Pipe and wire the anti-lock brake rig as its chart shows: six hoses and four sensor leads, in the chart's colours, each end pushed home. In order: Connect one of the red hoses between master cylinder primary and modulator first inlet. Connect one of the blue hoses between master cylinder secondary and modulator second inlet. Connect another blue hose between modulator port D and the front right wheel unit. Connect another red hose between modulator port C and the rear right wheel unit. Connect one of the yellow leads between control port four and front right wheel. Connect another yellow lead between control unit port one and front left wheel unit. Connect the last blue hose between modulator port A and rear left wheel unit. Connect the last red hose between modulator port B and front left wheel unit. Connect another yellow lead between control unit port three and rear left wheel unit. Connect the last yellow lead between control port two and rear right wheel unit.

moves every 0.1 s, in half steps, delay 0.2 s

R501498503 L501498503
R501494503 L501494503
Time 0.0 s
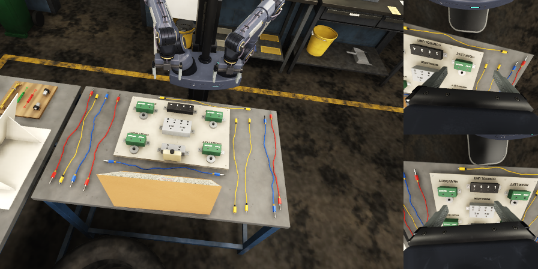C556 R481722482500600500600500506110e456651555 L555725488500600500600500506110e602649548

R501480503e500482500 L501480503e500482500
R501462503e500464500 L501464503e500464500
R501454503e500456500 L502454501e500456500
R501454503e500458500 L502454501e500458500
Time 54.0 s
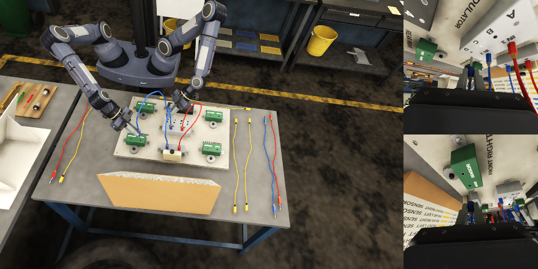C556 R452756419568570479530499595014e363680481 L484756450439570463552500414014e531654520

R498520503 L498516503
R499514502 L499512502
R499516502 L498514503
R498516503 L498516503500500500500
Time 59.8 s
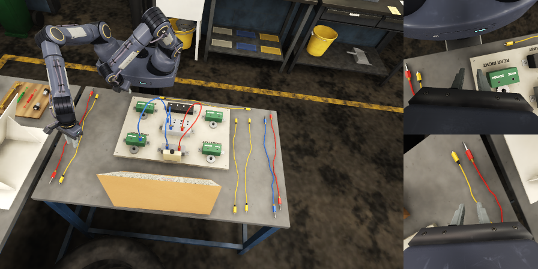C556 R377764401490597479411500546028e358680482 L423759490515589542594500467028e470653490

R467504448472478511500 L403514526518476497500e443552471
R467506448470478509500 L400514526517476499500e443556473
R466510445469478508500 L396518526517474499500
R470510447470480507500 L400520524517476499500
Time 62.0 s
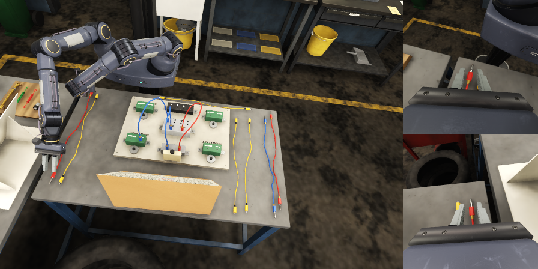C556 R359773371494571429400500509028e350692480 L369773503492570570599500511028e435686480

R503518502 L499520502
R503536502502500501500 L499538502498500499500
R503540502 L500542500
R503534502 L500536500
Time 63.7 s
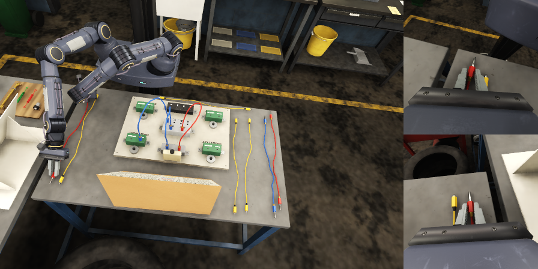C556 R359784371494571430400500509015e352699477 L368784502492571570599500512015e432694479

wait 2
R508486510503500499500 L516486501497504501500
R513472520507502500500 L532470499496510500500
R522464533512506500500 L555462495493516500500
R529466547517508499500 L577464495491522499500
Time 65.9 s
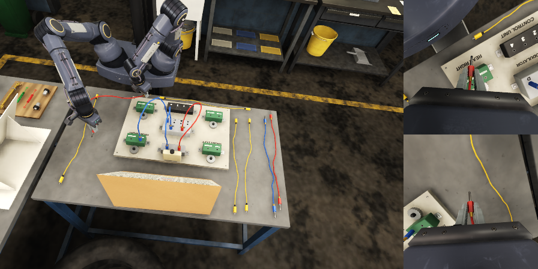C556 R398764427502600504415499552014e358674486 L453761485513598517578500437014e487645500

R556482557523524482500 L557484470475508520500
R559484557522526481500e485504502 L554486468476508523500
R562484556519526481500 L550486466477508521500
R561484553517526480500 L549486465477506521500
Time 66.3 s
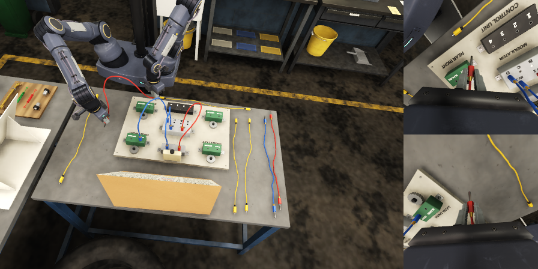C556 R412760441520596521428499569014e357673487 L468757478496600496572500430014e505640519

R557484548515524481500 L542488468479506522500
R552484545512520484500 L537488469480504520500
R545488538509518487500 L532488473483504515500
R542490534509518487500 L528490475484504514500
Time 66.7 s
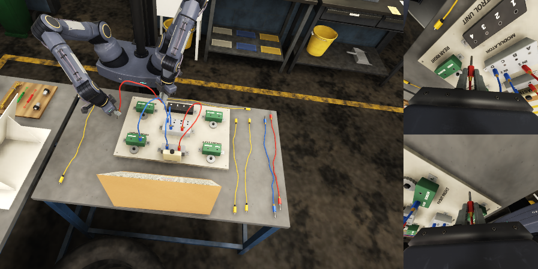C556 R423758451535590527440500580014e355673488 L476755471481597483569501428014e509640527

R539490532509516487500 L525492476486504515500
R538490529506514487500 L523492479486502515500
R540490530505516489500 L521492478486502515500
R541492533505516489500 L522494476486502515500
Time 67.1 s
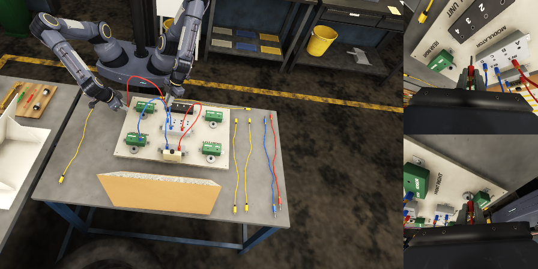C556 R434755459548584527452500588014e353671489 L483753464469591472567500426014e513640531

R543492532506516487500 L523496475485504516500
R548492536506518487500 L524494470484504518500
R550496537504518486500 L522496469484502518500
R552498538504518486500 L523498467482502517500
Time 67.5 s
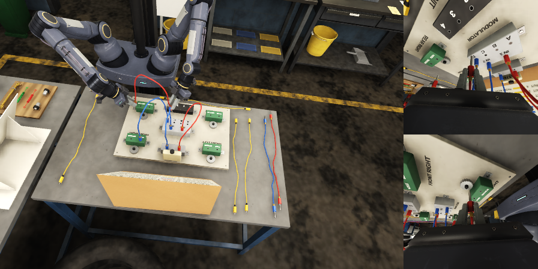C556 R442754465557579524462499592014e352671490 L488752459459584464566500425014e515642530

R548502533504518486500 L519504470483500515500
R543506530502514489500 L514510474487500513500
R529512521502508494500 L505512482492500509500
R519512512499504497500 L499512490
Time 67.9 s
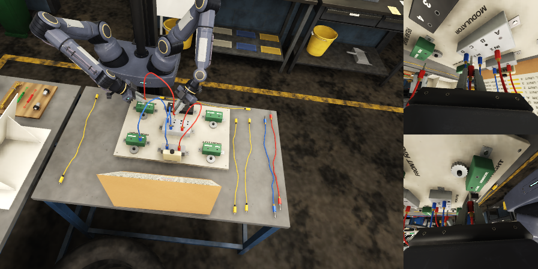C556 R453754472567572518475500597014e353671490 L493753452449573455566500425014e523646526

R507508507501502498500 L498508496499500502500
hold
hold
hold
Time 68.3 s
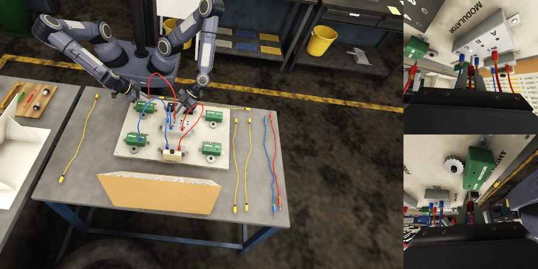C556 R457757474569570516478499597014e355673488 L493756449446570453565500424014e527650522

hold
hold
R494500501 L495498504
hold
L496498502
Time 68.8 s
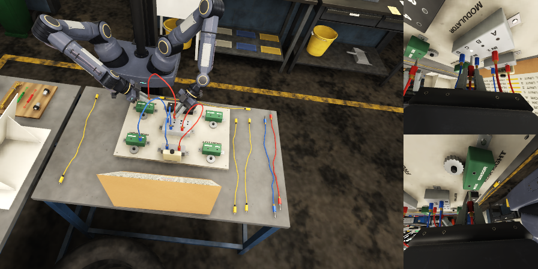C556 R457757474569570516478499597014e355673488 L493755449446570453565500424014e527650522

hold
hold
R499506502498500499500 L499508502
R498514503 L498516503498502499500
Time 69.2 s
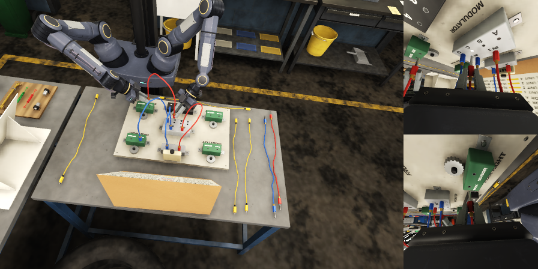C556 R457757474569570517478499597014e355673488 L493755449446570453565500424014e527650522

R499518502 L501516503
R499514502 L501512503
R499516502 L499514502
R498516503 L498516503
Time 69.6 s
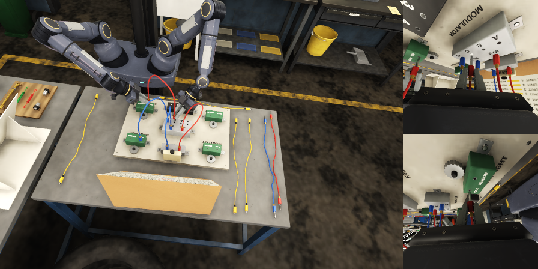C556 R457760474570570516478500597014e355675487 L493759450446570453565500424014e529652521

R497510501 L498510503
hold
hold
hold
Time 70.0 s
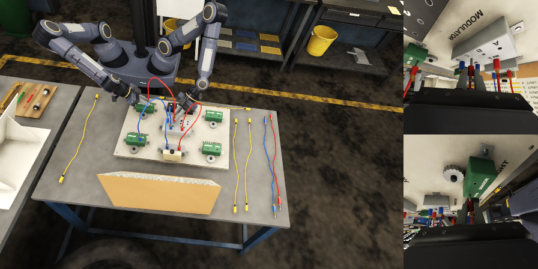C556 R457763474570570516477500597014e355677485 L493761450446570453565500424014e532655519

hold
R499512502 L499512502
R499526502 L499528502
R497536501 L501534503
R497534501 L501534503
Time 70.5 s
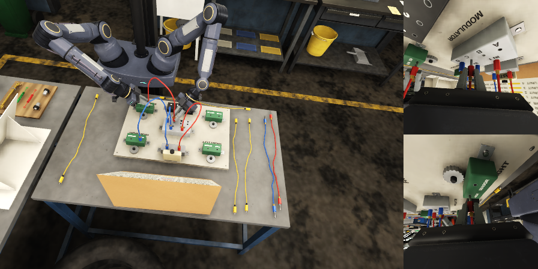C556 R457764474570570516478500597014e355678485 L492763450446570453565499424014e532655519

R499532502 L499534502
R499522502500500504500 L499522502
hold
hold
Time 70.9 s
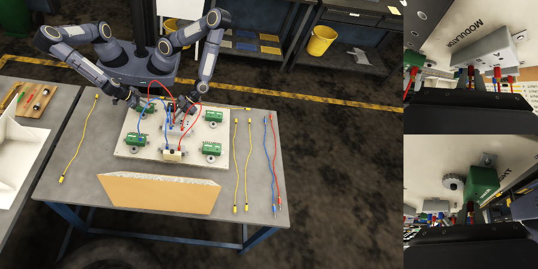C556 R457768474571569516478500597014e354682482 L493767450445569452565499424014e537660517

R499510502 L499508502
R499502502500500504514 L499502502505500496514
R499500502 L499500502
hold
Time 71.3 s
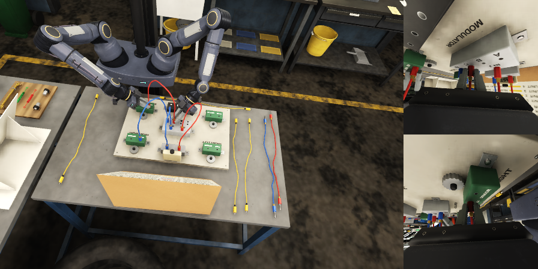C556 R457768474571569516478500598014e354682483 L493767450445569453565499424014e537660517

hold
hold
hold
R496496502 L500496504
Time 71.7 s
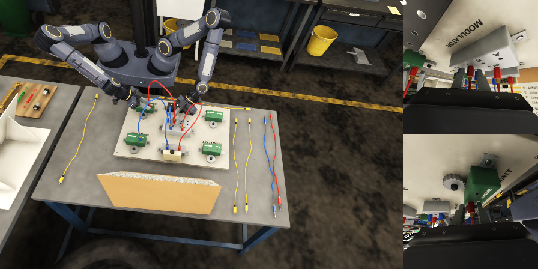C556 R457768474570570516478500598028e355680483 L493767449446570454565500424028e535659517

R489488498 L505488508
R481480493499498502500 L508474517502500497500
R462472481497492508500 L509458534508498491500
R447468468496486514500 L507446549512498484500
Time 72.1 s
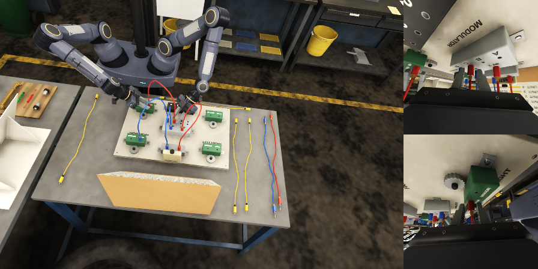C556 R455766473569571516477500597028e354679484 L494765451447571454565500424028e533656519

R439474461494482520500 L497446557517500480500
R442484461493480522500 L489454555520500480500
R449488461493482519500 L485464550518500479500
R453494463493482519500 L484470547517500480500
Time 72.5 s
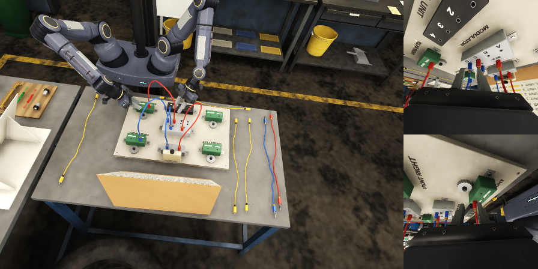C556 R443761465557580521465500594028e353672489 L494754462457582463565500424028e517642530

R456496465491482518500 L484472544516498482500
R457496463491482518500 L480474542516498482500
R455498462491482518500 L476476544517498480500
R455500459488480519500 L475478546520498480500
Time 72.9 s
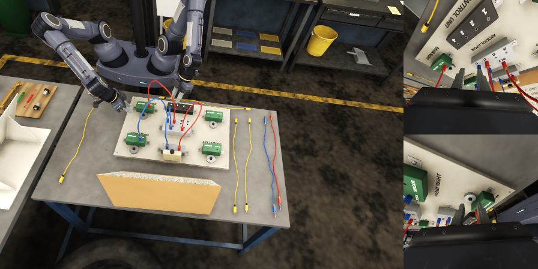C556 R433760456542588522453500588028e356671489 L490747471470592473566499425028e508638542

R449500453486478522500 L470476547521498478500
R447500449483476523500 L466476550522496476500
R445502446483476523500 L462478549523496475500
R445502446482476521500 L458482547525496476500
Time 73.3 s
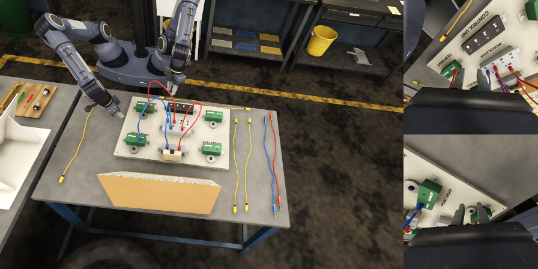C556 R422760446525595519439500579028e360670488 L484742481487598488567500426028e505637549

R447502445479476522500 L457486541524494477500
R448502443477474521500 L455488540522494476500
R452502445478474519500 L450494537521494478500
R453500444477476518500 L445498534522494481500
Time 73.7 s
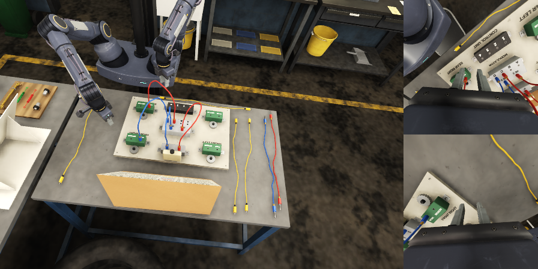C556 R412760435509599509427500568028e362671487 L476739489504600503569499428028e508637545

R451502440475476517500 L438502527522492481500
R452502438475476517500 L430508524522488481500
R451502436473476516500 L419514522521482482500
R454502435473476513500 L411518517520478484500
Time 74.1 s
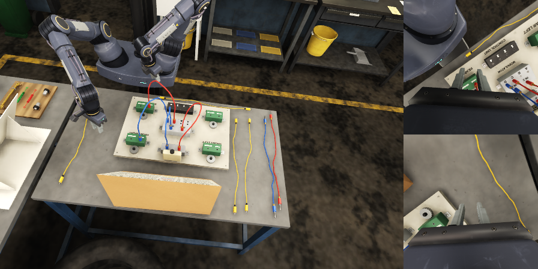C556 R400761419493599489414500551028e364671486 L461740496521595522574499433028e509643514

R453502432474476512500 L402524516520474487500
R454502430474478512500 L397528513519472489500
R459502431473480509500 L396530510517470492500e417558418
R461504435474480507500 L396532507516468494500e420560432
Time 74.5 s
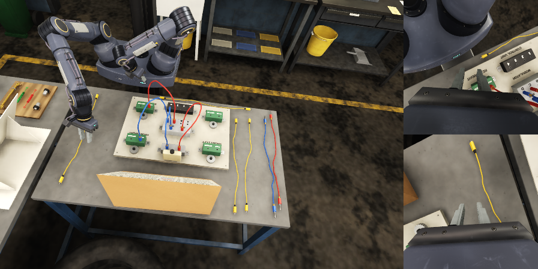C556 R390762404488594468406500534028e363673485 L440745499526588540585499447028e492654489

R461504435475480505500 L394536503516468494500e421562442
R464506437478482505500 L395536502515468495500
R464506437478484505500 L393538500514466497500
R468508442479484503500 L397540498512466500500
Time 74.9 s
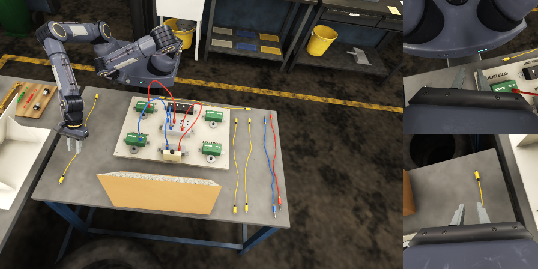C556 R381763389490586451402500520028e359678483 L417752500520581556595499468028e473667476

R469510445479484503500 L396542495511466502500
R472512444480486502500 L397544494511466502500
R474514448480488502500 L404544494511468502500e451566480
R477516457483488501500 L421540494508472503500e462558485
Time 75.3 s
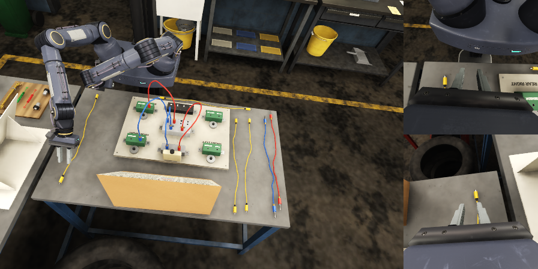C556 R374766376495578437400500508028e356686480 L394762499506575566600499493028e458680471

R485520467488490500500 L434538496505476503500e468548491
R487520475491494499500 L451534495503482502500e474538496
R494520487 L470526495502488501500e484532495
R499516494497498501500 L485520498501494503500e493520496
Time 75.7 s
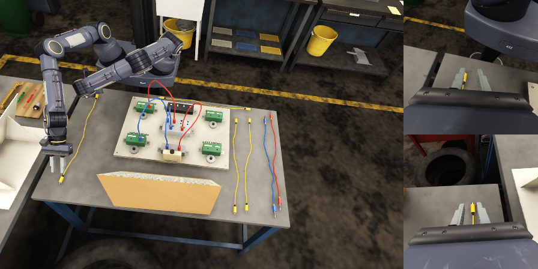C556 R370771368499572430400500501028e353695478 L379771498494571570600499509028e450691469

R503508499 L496510500e497510498
hold
hold
hold
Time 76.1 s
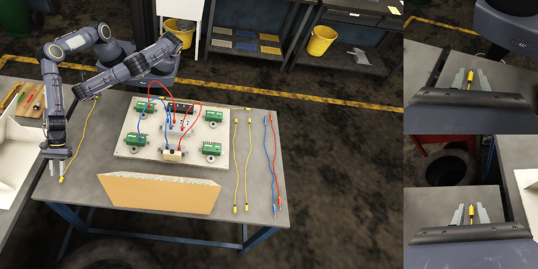C556 R369773367500571429400500500028e353697477 L377773498492571570599500512028e449693469

hold
hold
R503498502 L503500502
R505498503 L506498502
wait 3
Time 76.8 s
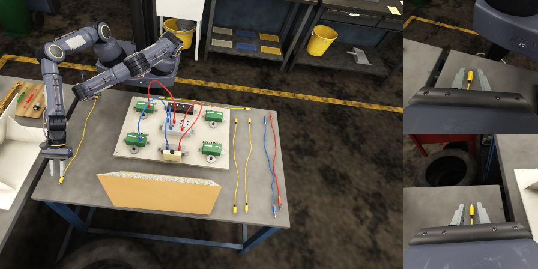C556 R370773367500571429400500500028e353697477 L377773498492571570599500512028e449693469

R503516502 L502518501
R503534502499500502500 L501536503
R502540501 L501540503
R499532502 L502534501
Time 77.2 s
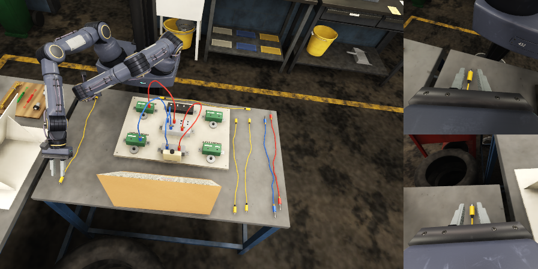C556 R370774367500571429400500500028e354698477 L377775498492571570599500512028e449694469

R501526503 L502526501
R501516503 L502516501
R502510504 L502510501
R502504504 L502506501
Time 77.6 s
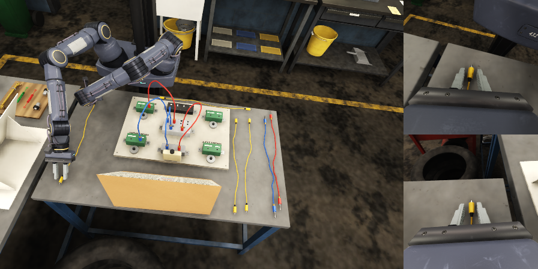C556 R370783366499571429400500500028e355703475 L377783498492571570599500512028e447699468

hold
hold
R503500502500500500472 L502502501500500500472
hold
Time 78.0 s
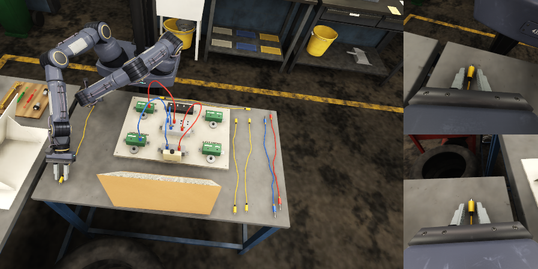C556 R370784367499570429400500500028e356703475 L377784498492570570599500512028e447700468

hold
hold
hold
hold
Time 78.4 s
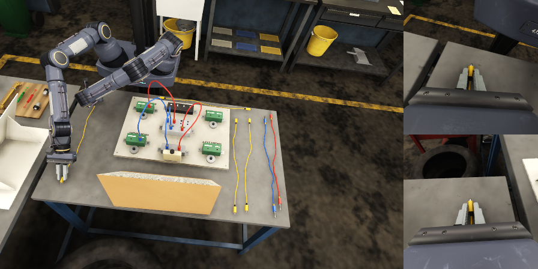C556 R370784367499571429400500500013e356703475 L377784497491570571599500512013e447700468

hold
hold
R504486509502502501500 L512484503497504501500
R508472517504506500500 L527464503497508501500
R518462528508510498500 L546444503496516500500
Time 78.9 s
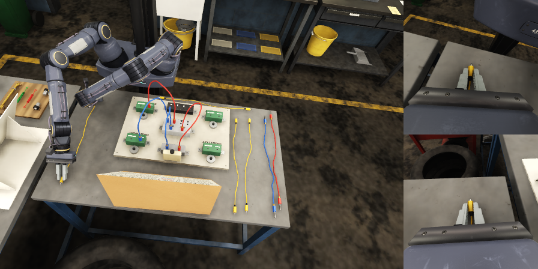C556 R370784367500571429400500501012e356702475 L378784497492570571599500512012e448699468

R520466539514512500500 L564440503496522500500e537450502
R524468548519516500500 L579436503493528500500e547444504
R528472553521520497500 L589434502491532499500
R529474559524522496500 L596434502488536500500
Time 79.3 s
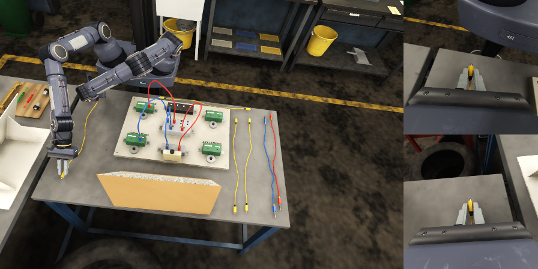C556 R373777373494576435400500508012e359691477 L388772498500573568600500499012e456687469

R531476560524522496500 L597436500489538502500
R532476558525522495500 L595440499489536502500
R532478558524524492500 L595444499489536502500e561444527
R533480556524524492500 L591446499488536504500e563446531
